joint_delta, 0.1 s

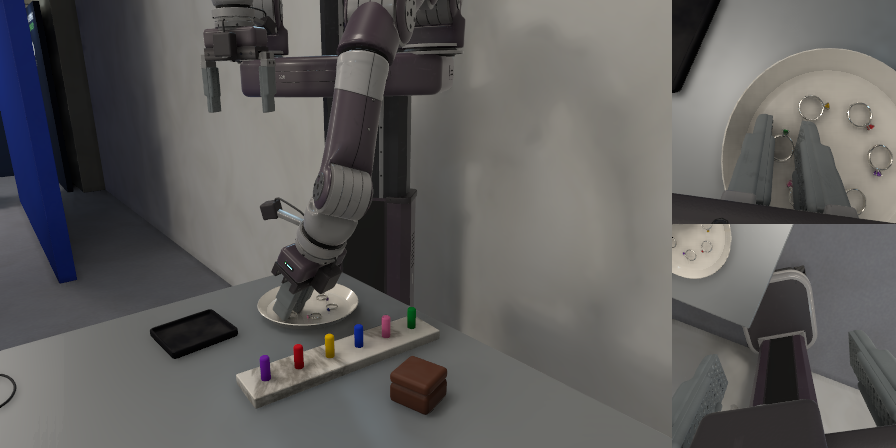R joints -20 5 34 114 0 28 20, 339 -88 314, 0 0 -100, 0 -100 0, 94. L joints -4 88 13 52 43 45 38, 483 50 22, -17 -47 -87, -94 35 0, 19. Torso joints 928. Camera 1125 357 366, -90 -32 -29, -33 94 -3

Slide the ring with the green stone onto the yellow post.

R500500500500500501500500 L500502500499501499499492
